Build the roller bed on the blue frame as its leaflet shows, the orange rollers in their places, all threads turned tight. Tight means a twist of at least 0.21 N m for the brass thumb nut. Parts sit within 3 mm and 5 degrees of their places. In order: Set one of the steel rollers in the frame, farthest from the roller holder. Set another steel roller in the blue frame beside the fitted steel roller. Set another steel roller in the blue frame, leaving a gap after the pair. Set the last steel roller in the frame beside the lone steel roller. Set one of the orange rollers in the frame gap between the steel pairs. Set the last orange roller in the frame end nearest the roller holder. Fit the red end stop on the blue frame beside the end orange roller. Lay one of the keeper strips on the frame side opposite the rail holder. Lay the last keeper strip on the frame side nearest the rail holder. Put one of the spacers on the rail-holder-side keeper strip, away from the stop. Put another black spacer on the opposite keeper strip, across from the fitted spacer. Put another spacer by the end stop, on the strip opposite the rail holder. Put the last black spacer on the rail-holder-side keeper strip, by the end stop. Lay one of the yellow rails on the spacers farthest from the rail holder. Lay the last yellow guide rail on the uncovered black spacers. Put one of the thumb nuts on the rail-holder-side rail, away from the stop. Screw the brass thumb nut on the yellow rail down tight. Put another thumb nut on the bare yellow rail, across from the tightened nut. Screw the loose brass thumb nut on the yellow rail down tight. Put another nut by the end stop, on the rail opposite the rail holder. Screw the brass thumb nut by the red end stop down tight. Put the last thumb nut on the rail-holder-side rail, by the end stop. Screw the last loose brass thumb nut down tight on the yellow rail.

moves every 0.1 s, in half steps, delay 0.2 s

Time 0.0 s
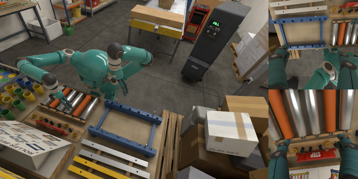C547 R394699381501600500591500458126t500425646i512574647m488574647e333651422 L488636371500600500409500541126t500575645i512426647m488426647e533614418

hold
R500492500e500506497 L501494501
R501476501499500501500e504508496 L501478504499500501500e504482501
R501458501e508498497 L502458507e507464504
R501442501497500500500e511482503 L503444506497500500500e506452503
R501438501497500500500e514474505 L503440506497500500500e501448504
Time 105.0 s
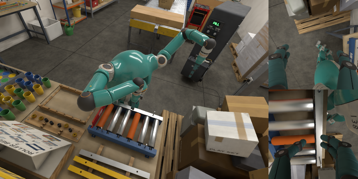C547 R520688377504600504531495595038t500472645i512528647m488527647e449629341 L638649446500600500441500419126t500575645i512426647m488426647e623607517

R429500386
R430500385499498501500
R432500384
R430502385499498501500
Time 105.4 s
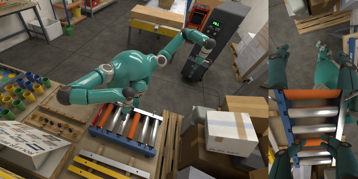C547 R505688352503600504530495595038t500472645i512528647m488527647e427630349 L638649446500600500441500419126t500575645i512426647m488426647e623607517

R430500385499498501500
R430500385
R430500385499498501500
R433502388497498503500e503502497
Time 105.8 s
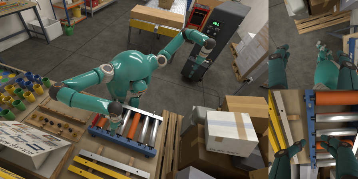C547 R490688327502600505529495595038t500472645i512528647m488527647e420632354 L638649446500600500441500419126t500575645i512426647m488426647e623607517

R439504396
R458514426497498500500
R478526462
R493520485499498501500
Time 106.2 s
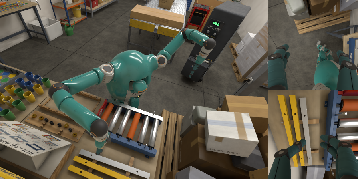C547 R476688305501600504529495596038t500472645i512528647m488527647e421633353 L638649445500600500441500419126t500575645i512426647m488426647e623607517

hold
hold
hold
hold
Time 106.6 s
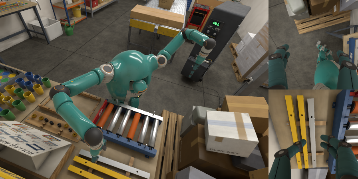C547 R474692301501600504528496596038t500472645i512528647m488527647e422634352 L638649445500600500441500419126t500575645i512426647m488426647e623607517

R517518497
R534538491
R549556487
R558564484
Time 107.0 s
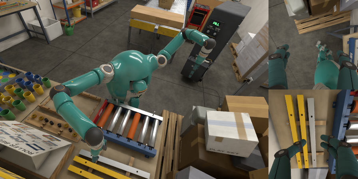C547 R476694301501600504528496596038t500472645i512528647m488527647e424636350 L638649446500600500441500419126t500575645i512426647m488426647e623607517

R562568485
R559568485497502500500
R549566489
R537564491
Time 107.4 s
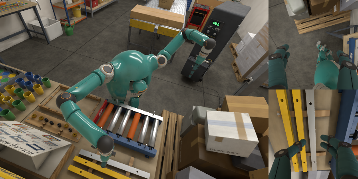C547 R489708298501600504528496596038t500472645i512528647m488527647e434643344 L638649445500600500441500419126t500575645i512426647m488426647e623607517

R520562494
R507560498t500504500i500496500m500495500
R500546500t500512500i500488500m500488500
R500532500t500512500i500488500m500488500
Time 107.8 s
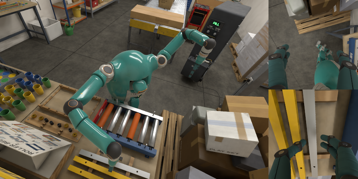C547 R495722296501600503528497596038t500472645i512528647m488527647e439650341 L638649445500600500441500419126t500575645i512426647m488426647e623607517

R500516500t500508500i500492500m500492500
R499510501t500503498i500499499m500497498
Rt500504497
Rt500506497i500498498m500496498
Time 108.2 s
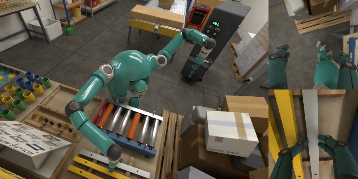C547 R495726296501600503529497596025t500478646i512520647m488520648e439651341 L638649446500600500441500419126t500575645i512426647m488426647e623607517

Ri500497498
hold
Rt500507498i500495498m500494498
Rt500508498i500494499m500493498
R500500500500500500500t500509497
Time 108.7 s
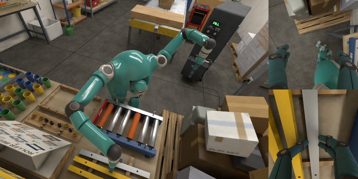C547 R495727296501600503528497596025t500479645i512521646m488521646e439652341 L638649446500600500441500419126t500575645i512426647m488426647e623607517

Rt500510497i500493499m500492498
Rt500512496i500491497m500490497
R500502500
R500500500t500513496i500489497m500488497
Rt500514495m500488496
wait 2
Ri500489496
Rt500507498i500495498m500494498
Rt500499500i500501500m500501500
Rt500498500i500502500m500502500
Rt500497500i500503500m500503500
Rt500497500i500503500m500503500
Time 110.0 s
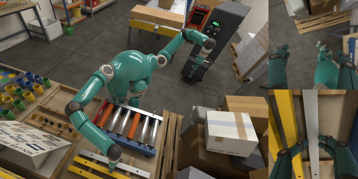C547 R495726296501600502528497596027t500478645i512522646m488522646e439651341 L638649446500600500441500419126t500575645i512426647m488426647e623607517

hold
Ri500502500
Rt500499500m500501500
R500504500t500498500i500501500m500501500
R499510501t500499500i500499500m500500501
R500512503t500508500i500491500m500491500
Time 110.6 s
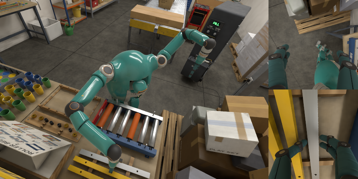C547 R495727296501600503528497596034t500474645i512525646m488525646e439652341 L638649446500600500441500419126t500575645i512426647m488426647e623607517

Rt500511500i500489500m500488500
Rt500511501i500489500
Rt500505498i500496498m500496498
Rt500517492i500488494m500487494
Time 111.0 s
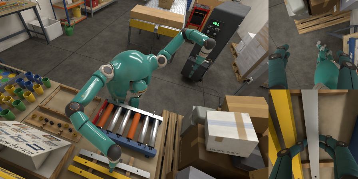C547 R495728296501600502528497596026t500478646i512520648m488521648e439652341 L638649446500600500441500419126t500575645i512426647m488426647e623607517

Rt500528485i500479490m500478490
Rt500529485i500478490m500477490
Rt500530485i500476490m500475490
hold
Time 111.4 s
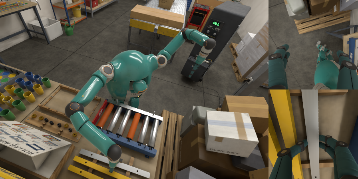C547 R495728296501600503528497596023t500480645i512520646m488520647e439652341 L638649445500600500441500419126t500575645i512426647m488426647e623607517

hold
R500472500m500475489
R500444500
R500414497
R500400500
R501390504
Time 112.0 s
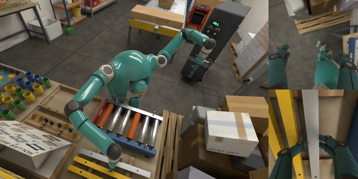C547 R495721296501600503528497596023t500480645i512520646m488520646e438648341 L638649445500600500441500419126t500575645i512426647m488426647e623607517

R504396513
R515410539501500501500
R527430570503502500500
R535460593
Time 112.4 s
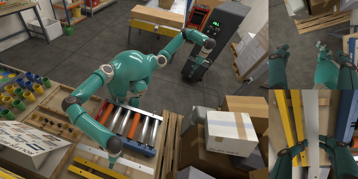C547 R496699298501600502529497596023t500479645i512520646m488520646e437639343 L638649445500600500441500419126t500575645i512426647m488426647e623607517

R537486597501504501500
R528506575
R516514544
R506512520
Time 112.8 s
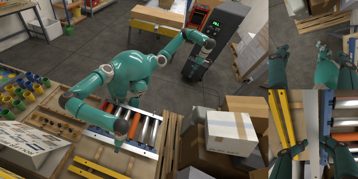C547 R503692317501600503530497595023t500480645i512520646m488520646e434637344 L638649446500600500441500419126t500575645i512426647m488426647e623607517

hold
R500500500501502499500
hold
hold
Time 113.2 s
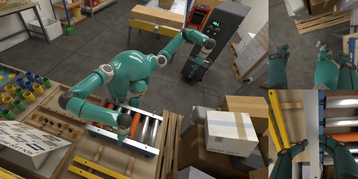C547 R504694321501600503531496595023t500480645i512520646m488520646e434637344 L638649445500600500441500419126t500575645i512426647m488426647e623607517

hold
hold
R506502514
R510506527
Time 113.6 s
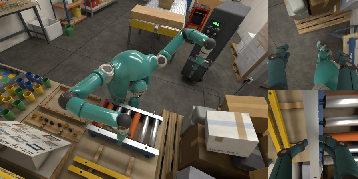C547 R504694321501600504532496595023t500480645i512520646m488520646e434637344 L638649445500600500441500419126t500575645i512426647m488426647e623607517

R512506534e499494501
R510506532499500499500e497492503
R506508520
R503510508
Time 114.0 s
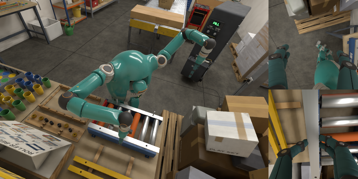C547 R506695326501600504531496595023t500480645i512520646m488520646e434636344 L638649445500600500441500419126t500575645i512426647m488426647e623607517

R501510501
R500510500
R500510500
R500508500
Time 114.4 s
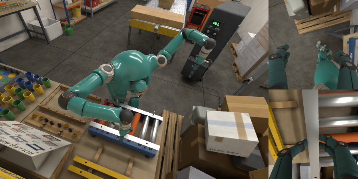C547 R507697328502600503531496595023t500480645i512520646m488520646e434637344 L638649445500600500441500419126t500575645i512426647m488426647e623607517

R500504500
hold
hold
hold
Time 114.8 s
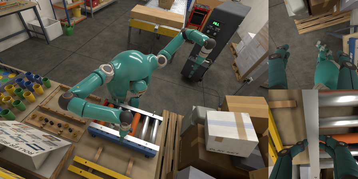C547 R507699328502600503531496595023t500480645i512520646m488520646e434638344 L638649445500600500441500419126t500575645i512426647m488426647e623607517

R501514501500502500500
R501534501
R500546500
R500546500
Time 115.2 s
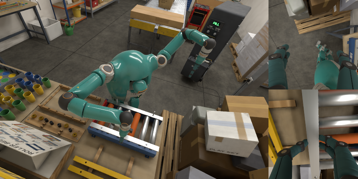C547 R507703328502600503532496595023t500479645i512520646m488520646e434639344 L638649446500600500441500419126t500575645i512426647m488426647e623607517

R500540500
R501534501
R500522500
R500514500
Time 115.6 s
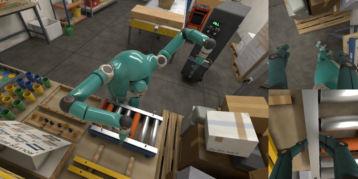C547 R507712328502600503532496595023t500479645i512520646m488520646e435643343 L638649445500600500441500419126t500575645i512426647m488426647e623607517

hold
R501502499500502500500
hold
R503502500
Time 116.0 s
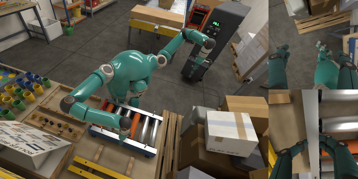C547 R507713328502600503532496595023t500479645i512520646m488520646e434644343 L638649446500600500441500419126t500575645i512426647m488426647e623607517

hold
hold
hold
R500498500500500500500
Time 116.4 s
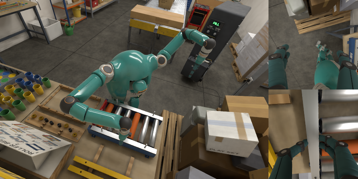C547 R507713328502600504532496595023t500479645i512520646m488520646e435644343 L638649446500600500441500419126t500575645i512426647m488426647e623607517

hold
hold
hold
R500500500t500526488i500479492m500479492
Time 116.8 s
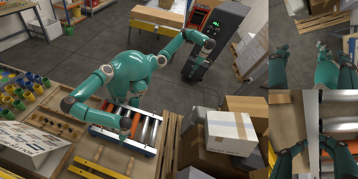C547 R507713328501600504531496595023t500479645i512520646m488520646e435644343 L638649445500600500441500419126t500575645i512426647m488426647e623607517

Rt500511496i500491497m500491497
Rt500499500i500501500m500501500
Rt500498500i500502500m500502500
Rt500497500i500503500m500503500
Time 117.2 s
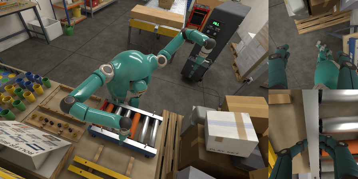C547 R507713328501600504532496595025t500478645i512521646m488520646e434644343 L638649446500600500441500419126t500575645i512426647m488426647e623607517

Rt500497500i500504500m500504500
Rt500496500i500505500m500506500
Ri500505500m500506500
Rm500507501
